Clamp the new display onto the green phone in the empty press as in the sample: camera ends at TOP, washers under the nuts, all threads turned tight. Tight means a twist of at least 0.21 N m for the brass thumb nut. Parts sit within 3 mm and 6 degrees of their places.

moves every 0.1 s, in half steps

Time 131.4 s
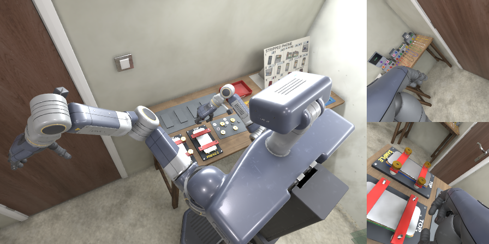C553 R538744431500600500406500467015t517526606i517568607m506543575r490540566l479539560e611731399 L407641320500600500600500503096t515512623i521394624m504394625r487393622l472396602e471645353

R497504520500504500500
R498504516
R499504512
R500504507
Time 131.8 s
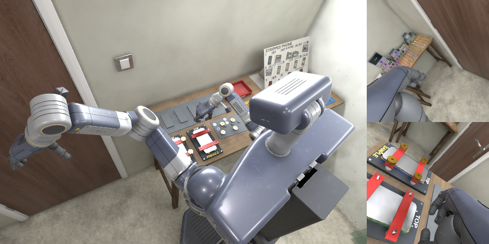C553 R537745434500600499405500468015t517526606i517568607m506543575r490540566l479539560e610730401 L407641320500600500600500503096t515512623i521394624m504394625r487393622l472396602e471645353

R500502503500502500500
hold
hold
R501500498 B500500499
B499500491
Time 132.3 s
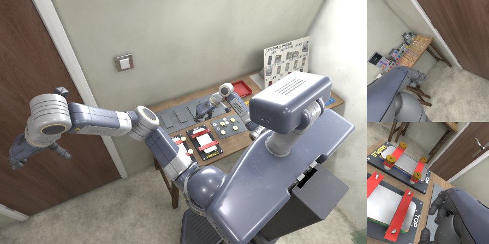C553 R537745435500600499405500469015t517526606i517568607m506543575r490540566l479539560e610730401 L407641320500600500600500503096t515512623i521394624m504394625r487393622l472396602e471645353

B496501474
B494502457
R506498499502500501500 B493502447
B493502446
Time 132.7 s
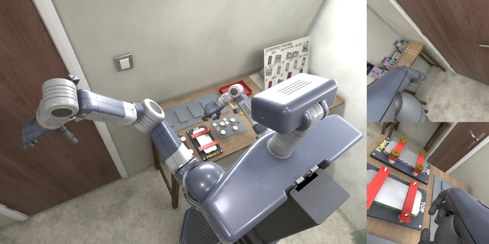C553 R548746436500600500402500478015t517526606i517568607m506543575r490540566l479539560e621730394 L408641334500600500600500494096t515512623i521394624m504394625r487393622l472396602e476645363

B494502454
B496501470
B498500488
hold
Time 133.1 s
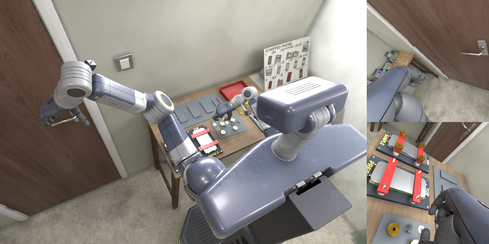C553 R564746436500600500401500490015t517526606i517568607m506543575r490540566l479539560e629730388 L413641352500600500598500482096t515512623i521394624m504394625r487393622l472396602e482645371

hold
hold
hold
R503502499
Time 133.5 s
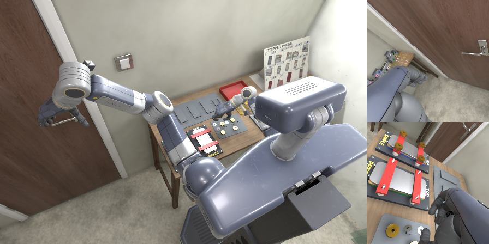C553 R564746436500600500401500490015t517526606i517568607m506543575r490540566l479539560e629730388 L412641352500600500598500482096t515512623i521394624m504394625r487393622l472396602e482645371

R501518498
R499536497
R498544495500498500500
R500540496
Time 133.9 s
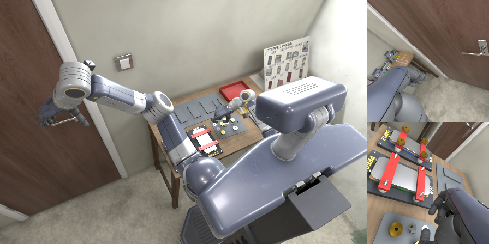C553 R563752436500600500401500489015t517526606i517568607m506543575r490540566l479539560e628732385 L413641352500600500598500482096t515512623i521394624m504394625r487393622l472396602e482645371

R501522498
R501506498
hold
hold
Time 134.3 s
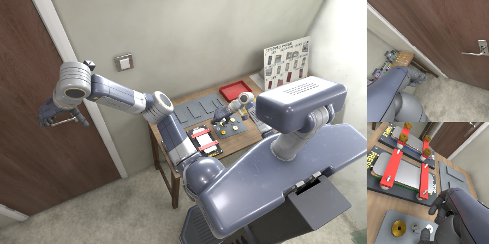C553 R563755436500600500401500489015t517526606i517568607m506543575r490540566l479539560e628732383 L413641352500600500598500482096t515512623i521394624m504394625r487393622l472396602e482645371

R504492495
R506488492500506500500
R506494492500530500500
R504502495500552500500
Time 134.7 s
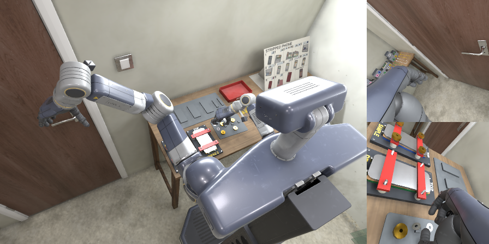C553 R564754435500600500400500504015t517526606i517568607m506543575r490540566l479539560e627734380 L413641352500600500598500482096t515512623i521394624m504394625r487393622l472396602e482645371

R504504497500562500500
R504506497500564500500
R501506498500564500500
R501506498500564500500
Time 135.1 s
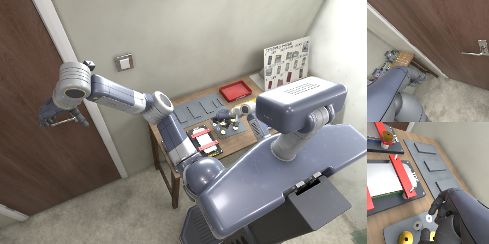C553 R564756435500600500411500546015t517526606i517568607m506543575r490540566l479539560e623738365 L413641351500600500598500482096t515512623i521394624m504394625r487393622l472396602e482645371

R501506498501564498500
R501506498501564498500
R501506498500564500500
R503506499500564500500
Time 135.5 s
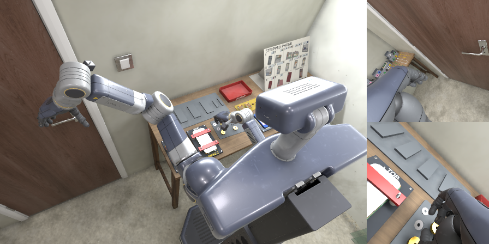C553 R564757435500600499449500586015t517526606i517568607m506543575r490540566l479539560e620738356 L413641352500600500598500482096t515512623i521394624m504394625r487393622l472396602e482645371

R503506499500564500500
R503506499500566500500
R503506499501566498500
R503506499501560498500
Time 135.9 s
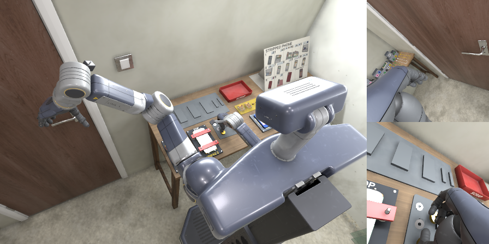C553 R564759435500600500495500600015t517526606i517568607m506543575r490540566l479539560e620738359 L413641352500600500598500482096t515512623i521394624m504394625r487393622l472396602e482645371

R502502501502538501500
hold
hold
hold
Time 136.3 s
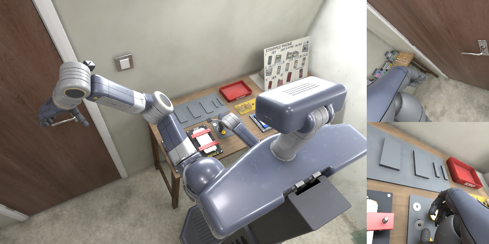C553 R564759435500600500507500600015t517526606i517568607m506543575r490540566l479539560e620738362 L413641352500600500598500482096t515512623i521394624m504394625r487393622l472396602e482645371

R504504495
R507508494
R508510493498500499500
R508510493
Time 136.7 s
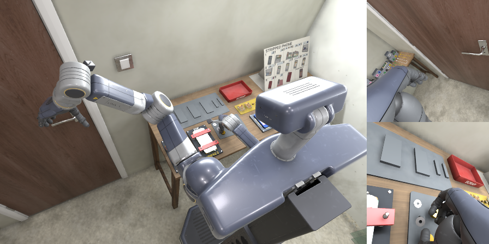C553 R565761434500600500506500600015t517526606i517568607m506543575r490540566l479539560e620738360 L412641352500600500598500482096t515512623i521394624m504394625r487393622l472396602e482645371

R506514496
R504518497
R503518499
R503514499
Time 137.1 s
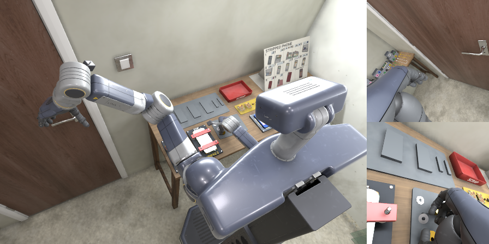C553 R565765433500600499506500600015t517526606i517568607m506543575r490540566l479539560e620738357 L413641352500600500598500482096t515512623i521394624m504394625r487393622l472396602e482645371

R503510499
hold
hold
R501500498
